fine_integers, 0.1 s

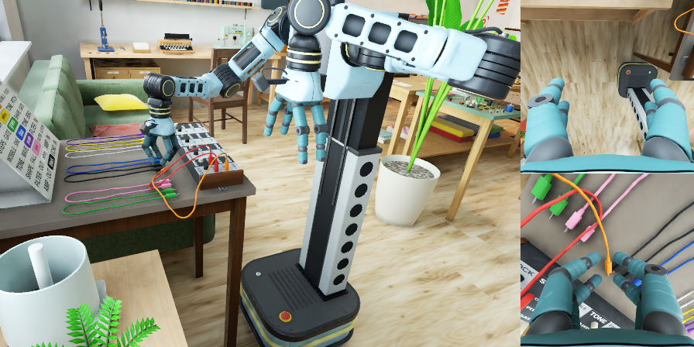R 525 -119 59, 4 4 -100, 73 -68 0, 16, tips 19 -16 131, 19 16 131, -19 17 131, -19 -16 131. L 368 363 291, 0 0 -100, 0 -100 0, 112, tips 19 66 131, 19 -66 131, -19 -66 131, -19 66 131. Base. Camera 699 867 525, -42 -79 -46, -90 43 8
52506,-11890,5903,-28590,-12430,-762,1582,1859,-1608,13129,1857,1594,13134,-1857,1665,13104,-1857,-1606,13134,36792,36270,29074,31404,4,-31,11170,1857,6611,13104,1857,-6608,13104,-1857,-6608,13104,-1857,6615,13101,0,0,0

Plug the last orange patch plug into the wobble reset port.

52441,-11417,3125,-27845,-13554,-1323,1704,1859,-1681,13129,1857,1643,13152,-1857,1693,13100,-1857,-1656,13152,36781,36241,29085,31406,5,-17,11170,1857,6611,13104,1857,-6608,13104,-1857,-6608,13104,-1857,6615,13101,-12,-10,-1
